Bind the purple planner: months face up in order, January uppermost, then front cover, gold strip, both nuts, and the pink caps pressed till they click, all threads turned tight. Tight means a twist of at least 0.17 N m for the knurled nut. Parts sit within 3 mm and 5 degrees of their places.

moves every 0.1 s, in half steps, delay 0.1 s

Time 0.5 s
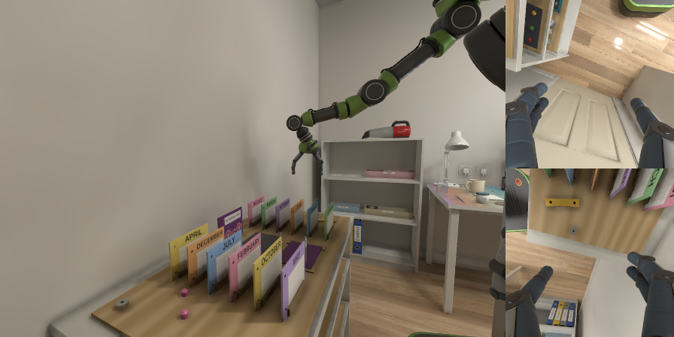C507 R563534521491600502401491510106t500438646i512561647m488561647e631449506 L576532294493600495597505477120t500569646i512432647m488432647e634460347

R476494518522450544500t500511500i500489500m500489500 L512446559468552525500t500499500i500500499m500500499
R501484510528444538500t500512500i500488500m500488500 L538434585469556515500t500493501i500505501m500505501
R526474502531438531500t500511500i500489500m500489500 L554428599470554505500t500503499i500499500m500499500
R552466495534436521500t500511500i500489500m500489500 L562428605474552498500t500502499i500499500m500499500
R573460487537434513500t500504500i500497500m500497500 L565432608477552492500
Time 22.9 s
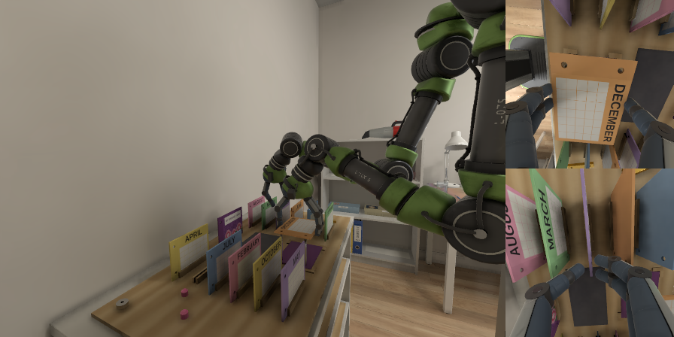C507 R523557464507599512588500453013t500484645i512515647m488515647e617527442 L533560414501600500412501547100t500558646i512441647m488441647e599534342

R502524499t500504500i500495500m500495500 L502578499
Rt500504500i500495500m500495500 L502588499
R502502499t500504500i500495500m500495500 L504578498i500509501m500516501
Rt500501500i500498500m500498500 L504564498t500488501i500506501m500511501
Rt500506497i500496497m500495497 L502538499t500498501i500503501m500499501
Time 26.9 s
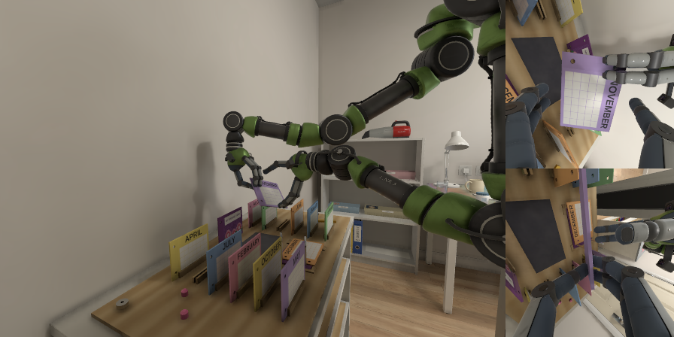C507 R502532438550571450565431467000t500492644i512507646m488507646e571489449 L519534438431562538465426557117t500568646i512434646m488434647e603533332

hold
hold
hold
hold
R505498502
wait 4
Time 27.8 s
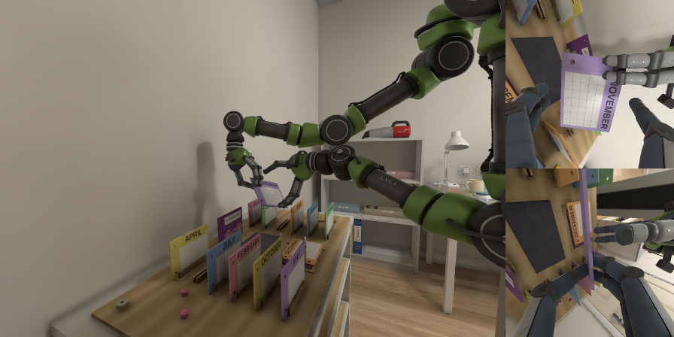C507 R502532438550571450565431467000t500492644i512507646m488507646e572489449 L519534438431562538465426557117t500568646i512434646m488434647e603533332

L514496492499498498500
Rt500512494i500486493m500488494 L527494481498498495500
L551506461495494485500
L568524442490490474500
L581540428488486464500
L579544427486484460500
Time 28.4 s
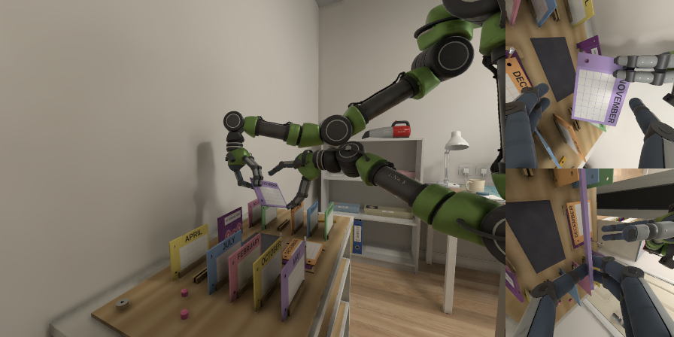C507 R502532438550571450565431467000t500492644i512507646m488506646e572489449 L526535432435568534458430558117t500568646i512434646m488434647e605532327

L558544440485484458500
L533540461485484458500
L510538478484484457500
L498536486484484457500
L493536490484484457500
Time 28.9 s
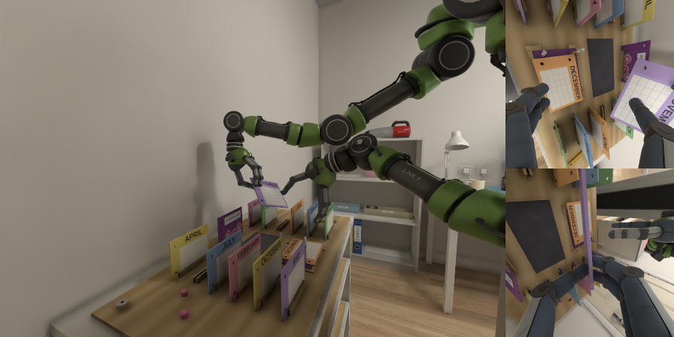C507 R503532438550571450565431467000t500492644i512507646m488506646e572489449 L537545420456587520433453557117t500568646i512434646m488434647e606532324

L491534491484484457500
L491534489484484457500
L491534489485484458500
L491530491487486462500
L492526493490488469500
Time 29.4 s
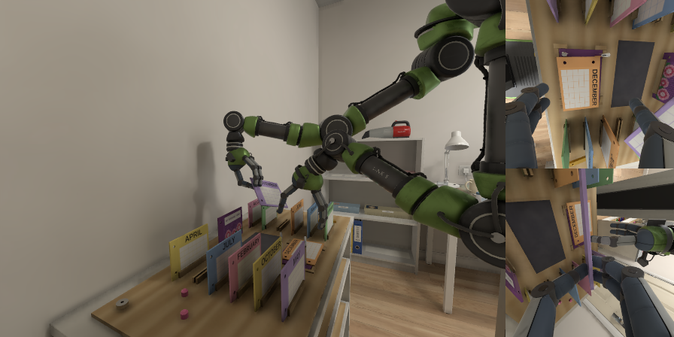C507 R502532438550571450565431467000t500492644i512507646m488506646e572489449 L535554417485599505416484552117t500568646i512434646m488434647e601533337

L496516495493492479500
hold
L502502499498498496500
L502500499
hold
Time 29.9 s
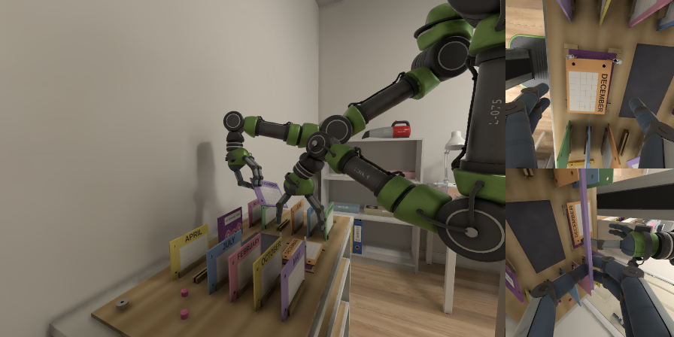C507 R502532438550571450565431467000t500492644i512507646m488506646e572489449 L534557416500600500412500547117t500568646i512434646m488434647e597534343

hold
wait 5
L504512500
L505530502500498500500
L509562505
L511584506499496498500
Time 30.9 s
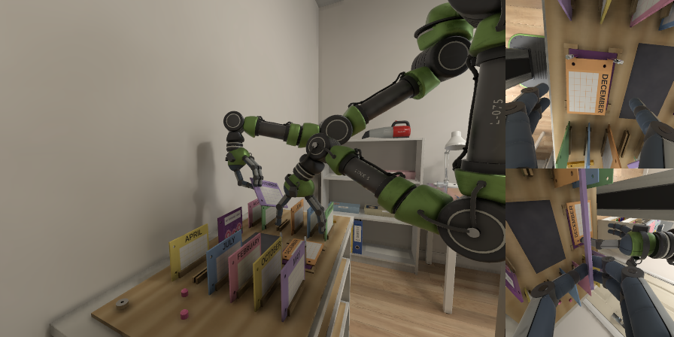C507 R502532438550571450565431467000t500492644i512507646m488506646e572489449 L535559416500600500412500547117t500568646i512434646m488434647e598534342

L513590505
L511580504
L507560501500498500500
L504542500
L504524498
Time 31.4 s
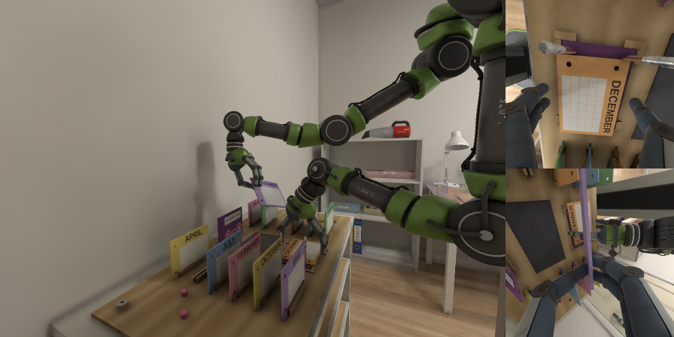C507 R502532438550571450565431467000t500492644i512507646m488506646e572489449 L536577417501600499411501545117t500568646i512434646m488434647e600533339

hold
L502502499
Lt500496500i500505500m500504500
Lt500488500i500512500m500512500
Li500512500
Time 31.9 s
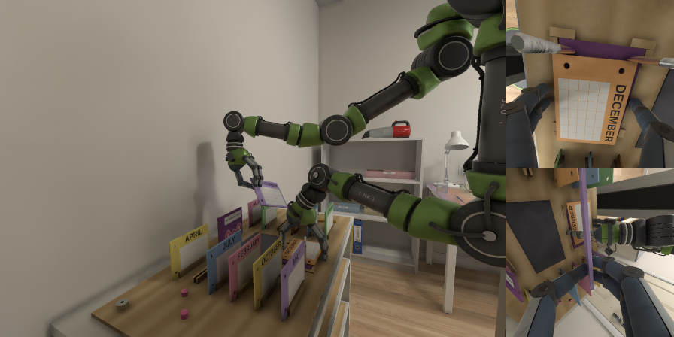C507 R502532438550571450565431467000t500492644i512507646m488506646e572489449 L537580417501600500411501545116t500567646i512435647m488435647e600533339

Lt500500501i500500501m500499500
Lt500498502i500498501m500497501
Lt500495502i500500501m500499501
Lt500494501i500503501m500503501
Li500503500m500503500
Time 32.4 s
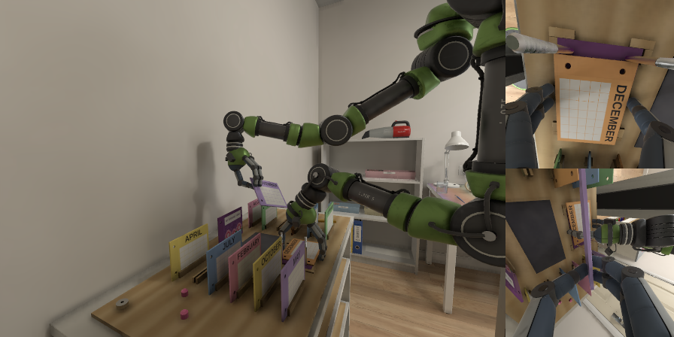C507 R502532438550571450565431467000t500492644i512507646m488506646e572489449 L536579417501600500411501545106t500564646i512441647m488440647e600533339

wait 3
Lt500493501i500503500m500502500
Lt500492501i500504500m500503500
Lt500491501m500504500
Lt500489501i500505500m500504500
L505494502
Rt500512495i500485492m500489495 L506486504i500505501
L506468504
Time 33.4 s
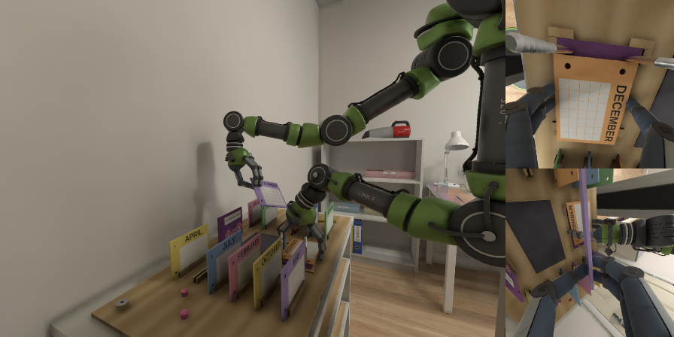C507 R502532438550571450565431467000t500492644i512507646m488506646e572489449 L536579417501600500411501545101t500562646i512444647m488443647e600533339

L503450503t500491501i500506501m500505501
L501432502t500493501i500508501m500506501
L501424502
L502420499
L501422497
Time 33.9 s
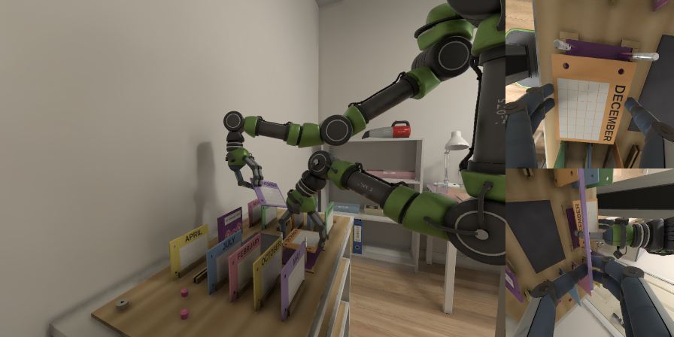C507 R502532438550571450565431467000t500491644i512507646m488506646e572489449 L537569418501600500411501545101t500560646i512442647m488442647e599534341

L491438489500502500500
L481458478500504500500
L480480476500506500500
L487492482
L494498492
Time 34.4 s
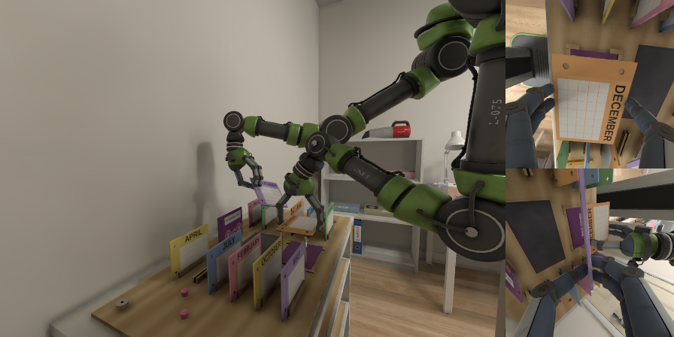C507 R502532438550571450565431467000t500491644i512507646m488506646e572489449 L534557415501600500411501546101t500560646i512442647m488442647e597534343

hold
hold
hold
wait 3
L504502498503498501500
L503506497
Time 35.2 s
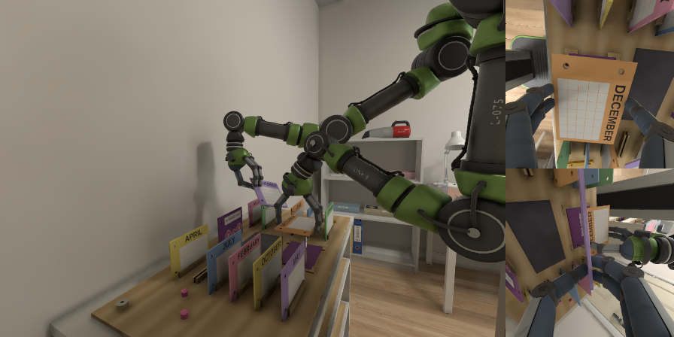C507 R502532438550571450565431467000t500491644i512507646m488506646e572489449 L533557414501600500412501547101t500560646i512442647m488442647e598534343

L503510497502498499500
L501510497
L502510499
L502508499
L503506501
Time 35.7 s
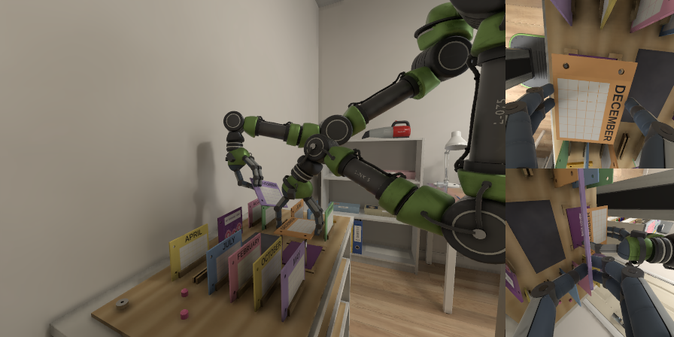C507 R502532438550571450565431467000t500491644i512507646m488506646e572489449 L533559414501600501411501546101t500560646i512442647m488442647e598534342

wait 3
L502498499
hold
hold
L502510499
L503524501
L503546501
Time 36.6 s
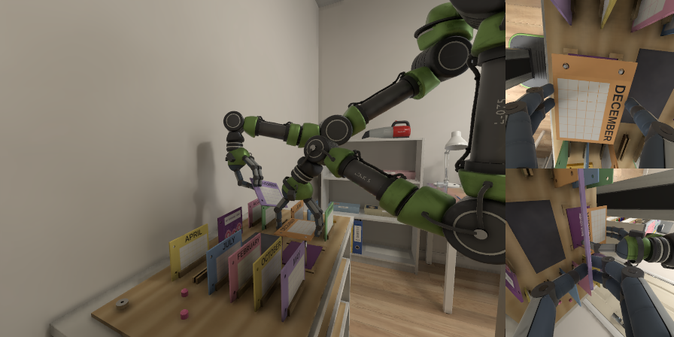C507 R502532438550571450565431467000t500491644i512507646m488506646e572489449 L533560414501600501411501546101t500560646i512442647m488442647e599534341

L503562501
L502572499
L504572498
L504562498t500491501i500510501m500505500
L504552498t500493501i500507501m500506501
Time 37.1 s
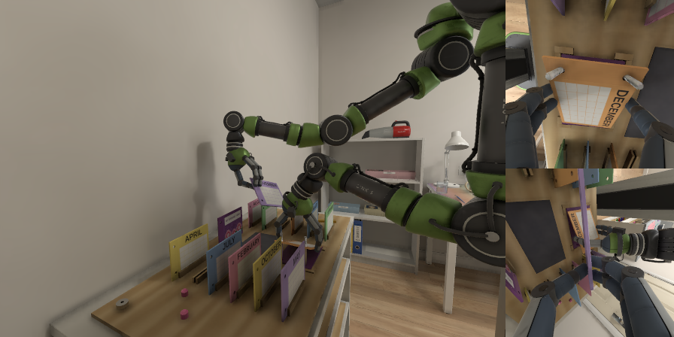C507 R502532438550571450565431467000t500491644i512507646m488506646e572489449 L533573414502600501411501546100t500560646i512443647m488442647e601533339

L504532498t500498501i500498500m500503501
Lt500502500i500494499m500498500
Lt500504500i500493500m500496500
Lt500504500i500494500m500495500
Lt500504500i500494500m500495500
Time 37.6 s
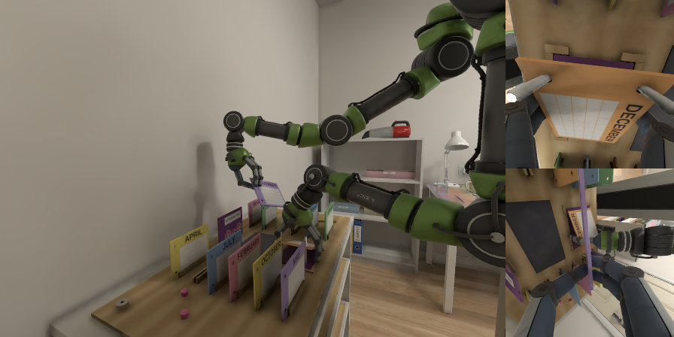C507 R502532438550571450565431467000t500491644i512507646m488506646e572489449 L533579414502600501411501546101t500561646i512442647m488444647e601533338

Lt500506500i500494500m500491500
Lt500506500m500493500
hold
hold
L500496500t500499500
